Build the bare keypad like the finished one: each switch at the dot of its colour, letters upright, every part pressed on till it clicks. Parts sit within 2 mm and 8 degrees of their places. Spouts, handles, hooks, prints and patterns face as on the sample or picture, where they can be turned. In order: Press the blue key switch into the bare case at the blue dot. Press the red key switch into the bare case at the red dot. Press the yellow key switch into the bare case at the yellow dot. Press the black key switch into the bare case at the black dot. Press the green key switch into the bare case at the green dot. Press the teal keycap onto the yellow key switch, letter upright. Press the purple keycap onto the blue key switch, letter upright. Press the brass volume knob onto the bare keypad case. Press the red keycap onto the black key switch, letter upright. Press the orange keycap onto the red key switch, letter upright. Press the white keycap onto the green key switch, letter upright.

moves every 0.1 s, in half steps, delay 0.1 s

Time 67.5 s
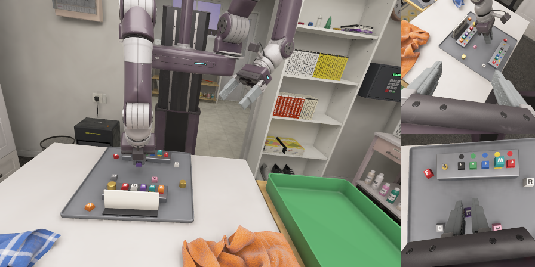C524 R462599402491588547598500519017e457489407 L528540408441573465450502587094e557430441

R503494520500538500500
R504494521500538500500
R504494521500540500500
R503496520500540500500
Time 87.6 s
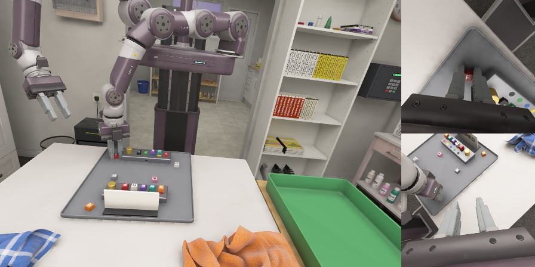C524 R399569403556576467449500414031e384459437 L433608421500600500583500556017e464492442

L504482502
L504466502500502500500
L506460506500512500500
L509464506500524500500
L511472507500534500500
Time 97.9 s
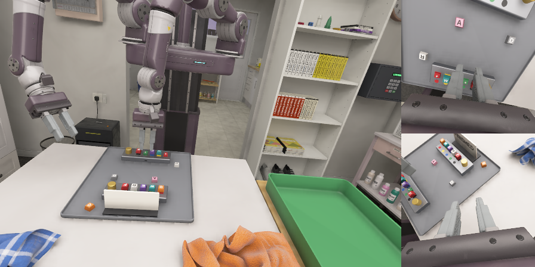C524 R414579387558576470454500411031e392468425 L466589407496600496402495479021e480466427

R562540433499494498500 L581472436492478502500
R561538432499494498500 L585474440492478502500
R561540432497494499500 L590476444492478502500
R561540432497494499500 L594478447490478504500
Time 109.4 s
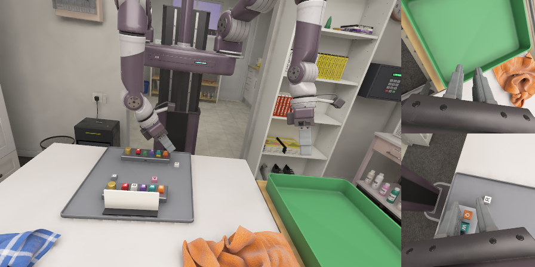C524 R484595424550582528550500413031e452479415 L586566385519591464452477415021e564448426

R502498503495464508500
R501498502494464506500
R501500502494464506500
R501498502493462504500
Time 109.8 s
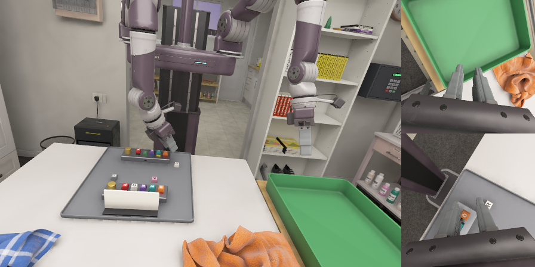C524 R485595425536586537571500429031e459478414 L586566385519591464452477415021e564448426

R499498503495462503500
R499498503495464503500
R500500500495464503500
R500500500495462503500
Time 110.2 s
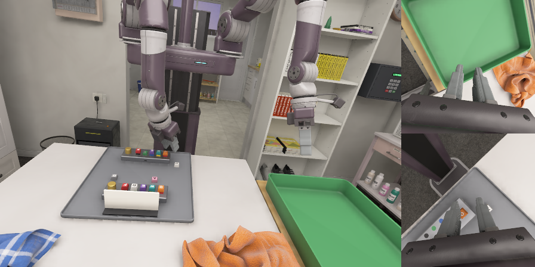C524 R486595424523588541587500451031e465477415 L586566385519591464452477415021e564448426

R500500500494462501500
R500500500496462500500
R498500501496462500500
R498500501496464500500
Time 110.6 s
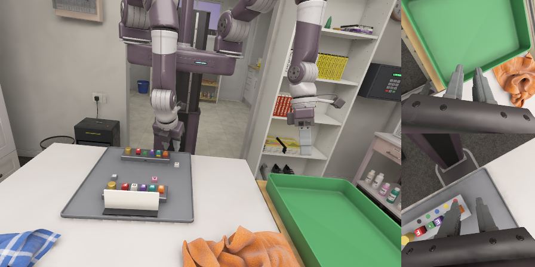C524 R486596424510590542597500477031e470477416 L586566385519591464452477415021e564448426

R499500498496464500500
R499500498498462501500
R499500498498462501500
R499500498499462498500
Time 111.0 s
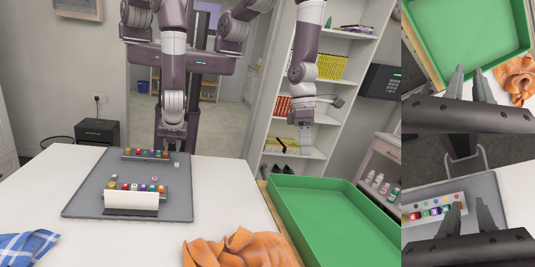C524 R486596424498591541600500505031e475477418 L586566385519591464452477415021e564448426

R501500497499462498500
R499500498500462500500
R499500498500464500500
R499500498500464500500
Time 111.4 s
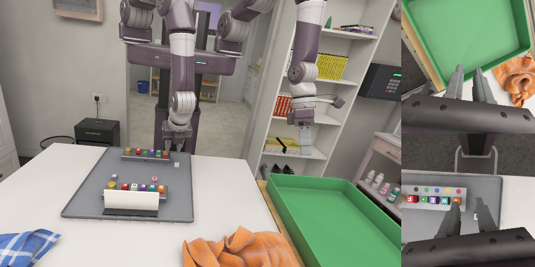C524 R487596423487591539595500532031e479479420 L586566385519591464452477415021e564448426

R500500496501462502500
R500500496501462502500
R501500497503462501500
R500502496503462501500
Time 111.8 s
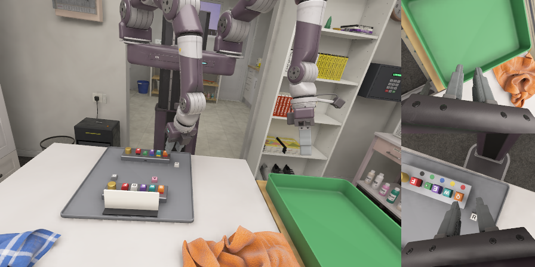C524 R487596422476591534582500557031e483480422 L586566385519591464452477415021e564448426

R500502496504462502500
R501502494502464503500
R502500496502464503500
R501502494502462503500
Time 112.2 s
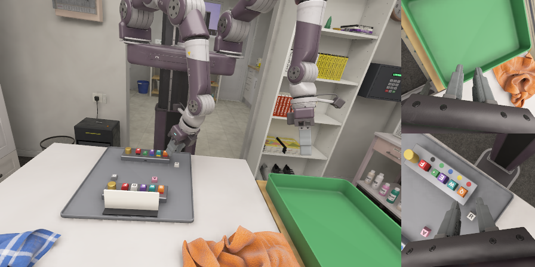C524 R488597421466590528563500577031e487482425 L586566385519591464452477415021e564448426

R501502494502462503500
R501502494502464503500
R501502494500464504500
R501502494501462506500
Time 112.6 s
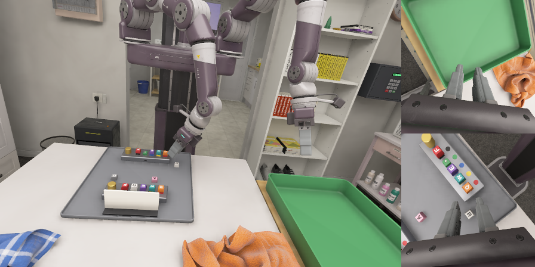C524 R489598419457588519540500592031e491485428 L586566385519591464452477415021e564448426

R504502495501464506500
R502502499502478503500
hold
hold
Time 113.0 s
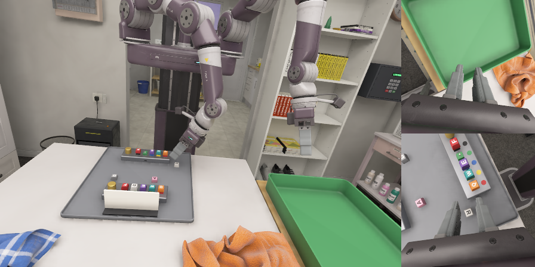C524 R490598418450586509518500598031e494487432 L586566385519591464452477415021e564448426

hold
R498498501
R498498501498498501500
R501502497498486501500
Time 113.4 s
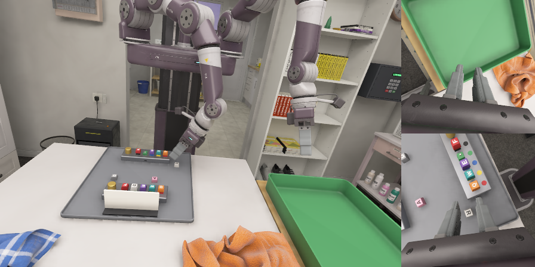C524 R490598418450586509517499598031e494487432 L586566384519591464452477415021e564448426

R502504496499476503500
R502506496500474504500
R502506499500480504500
R498506501501488502500
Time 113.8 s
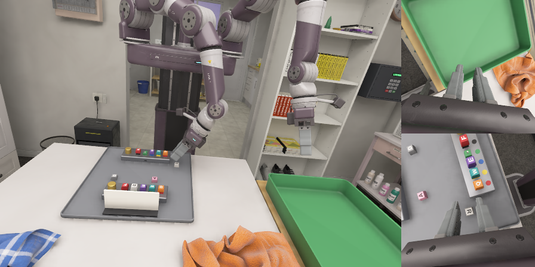C524 R490599417447585502504500600031e496488434 L586566385519591464452477415021e564448426

R498504501500494500500
hold
hold
R498498501
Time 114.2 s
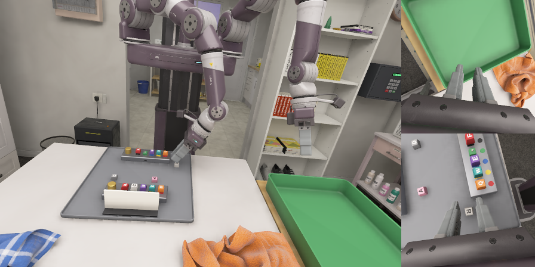C524 R490601417446584499498500600031e497490435 L586566385519591464452477415021e564448426

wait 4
R497498502
hold
hold
hold
R497508499
R496516498
R494522499
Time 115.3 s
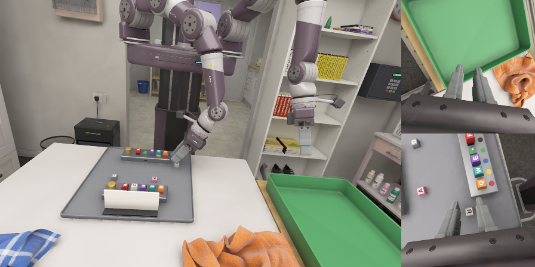C524 R490602417446584499498500600031e497490435 L586566385519591464452477415021e564448426

R496522500499498498500
R498518501
R499512503
R498506501
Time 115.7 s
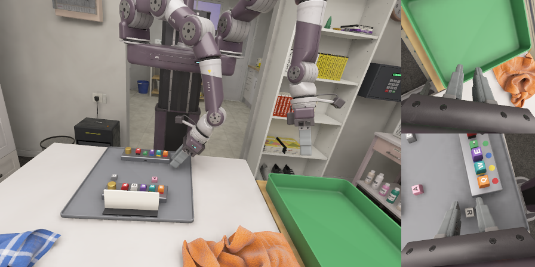C524 R490606416447585498497500600031e496495435 L586566385519591464452477415021e564448426

R498502501
hold
R497498502500500500469
hold
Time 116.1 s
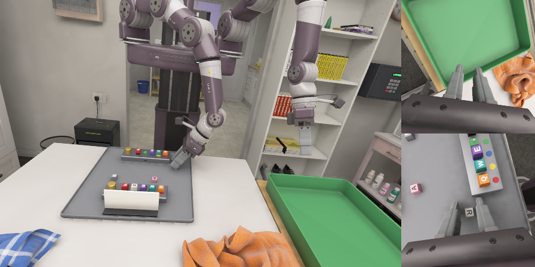C524 R490607416447585498497500600028e496496435 L586566385519591464452477415021e564448426

hold
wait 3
R498484501500504500500
R497472502499508498500
R491470505499516498500
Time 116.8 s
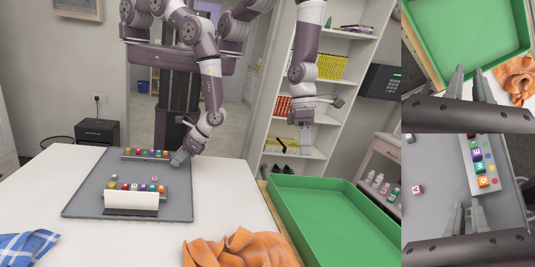C524 R490605416447585499499500600017e496495435 L586566385519591464452477415021e564448426

R486474508501526497500
R484478508501534497500
R484482508501536497500
R482484509499536498500
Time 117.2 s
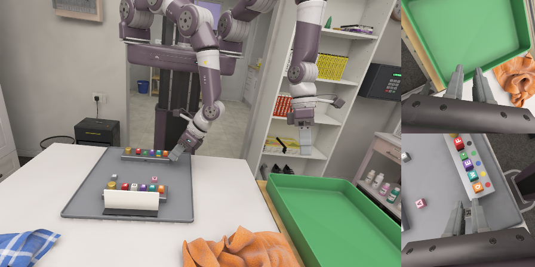C524 R487600417449586509518500598017e494488432 L586566385519591464452476415021e564448426

R484486508498538497500
R484488508498538497500
R484490508498538497500
R484492508498538497500
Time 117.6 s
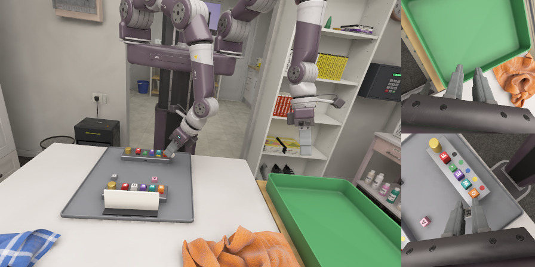C524 R484597418456587521544501590017e489485427 L586566385519591464452476415021e564448426

R484492508498538497500
R485492507499538498500
R486492508499536498500
R485494507499536498500
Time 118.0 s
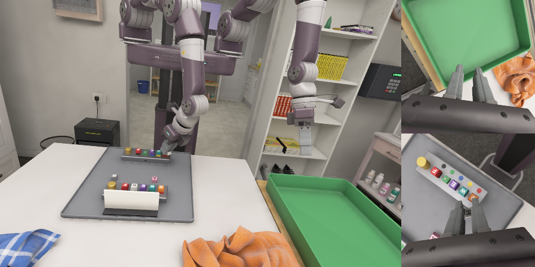C524 R481596420465588532568500574017e484482422 L586566385519591464452477415021e564448426

R485494507499538498500
R485494507499538498500
R485494507497536499500
R485496507497538499500
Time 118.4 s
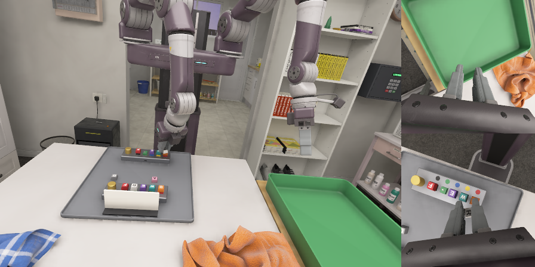C524 R478595421476589539585500552017e478479419 L586566384519591464452477415021e564448426

R487496506497538499500
R485496507499538498500
R487496506499538498500
R487496506500536500500
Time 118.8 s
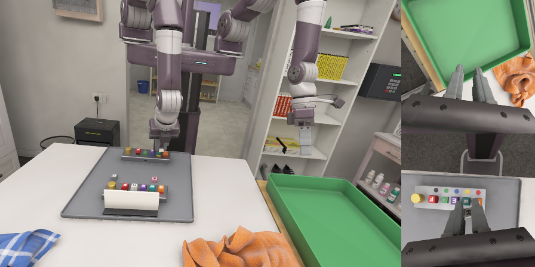C524 R476595421488590543596500526017e472477416 L586566385519591464452476415021e564448426

R486496504500536500500
R486496504500538500500
R487496506500538500500
R488496503500538500500
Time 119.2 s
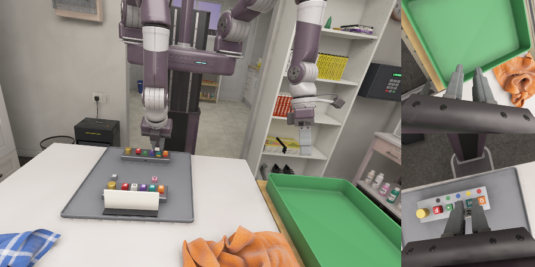C524 R473594422500590544600500499017e465476413 L586566384519591464452477415021e564448426

R488496503500538500500
R486498504500536500500
R486498504502536499500
R488498503502538499500
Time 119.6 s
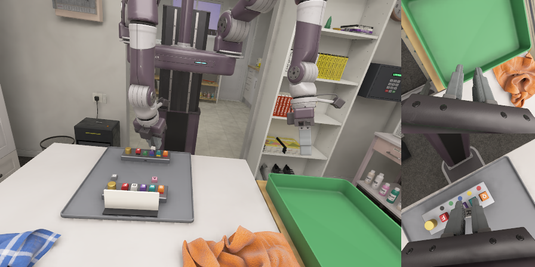C524 R470594422513589543596500472017e459475412 L586566385519591464452477415021e564448426

R487498501502538499500
R487498501502538499500
R487498501502538499500
R485498502502536499500
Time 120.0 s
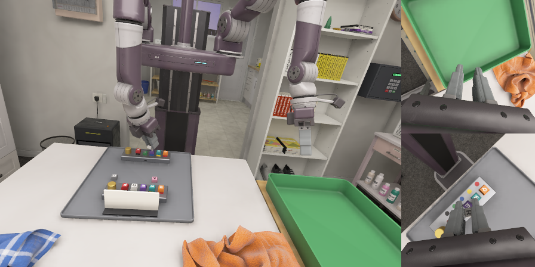C524 R468594422525589539584500446017e451474411 L586566384519591464452477415021e564448426

R487498501502536499500
R487500501501538497500
R487500501501538497500
R486500499501538497500
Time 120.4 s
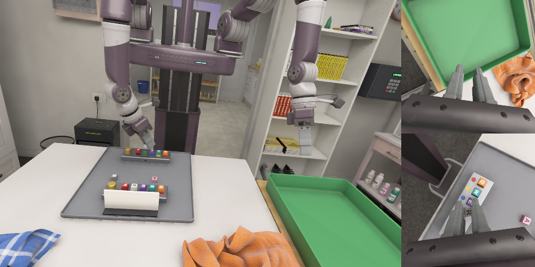C524 R465594422536588531566500425017e443474412 L586566384519591464452477415021e564448426

R486500499502538496500
R486500499502536496500
R484500501501536497500
R484502501501538497500
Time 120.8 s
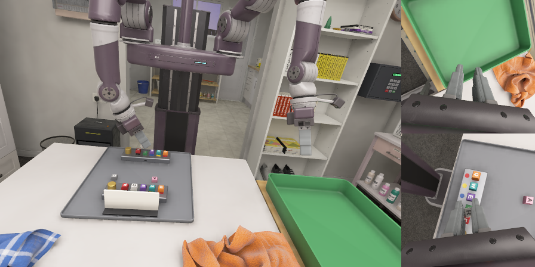C524 R462594422546586522543500410017e435475414 L586566385519591464452477415021e564448426

R485504502501538497500
R486504499501534497500
R488504500501530497500
R491504501501522497500
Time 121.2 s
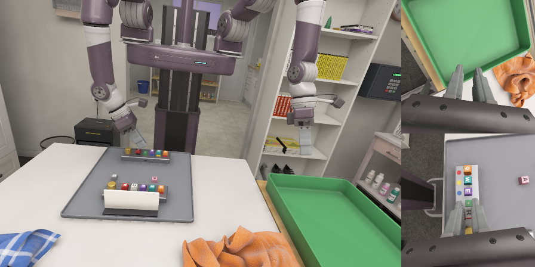C524 R459595422552585509518500402017e429477418 L586566385519591464452477415021e564448426

R493504500499516498500
R496502500
hold
hold
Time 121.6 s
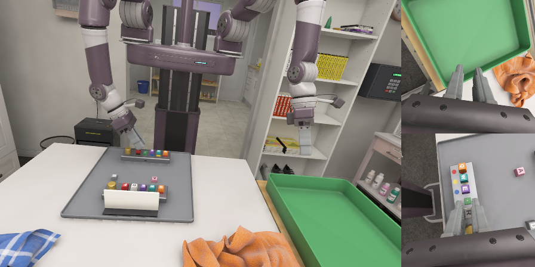C524 R458596421553585504509500400017e426478420 L586566385519591464452477415021e564448426

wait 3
R501500502
hold
hold
R499498503
hold
R499498503500502500500
hold
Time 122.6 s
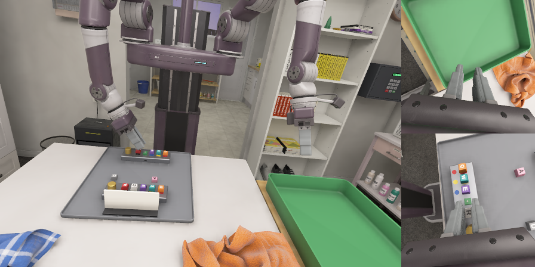C524 R458596421553585504509500400017e426478420 L586566385519591464452477415021e564448426

R499500503
hold
hold
hold
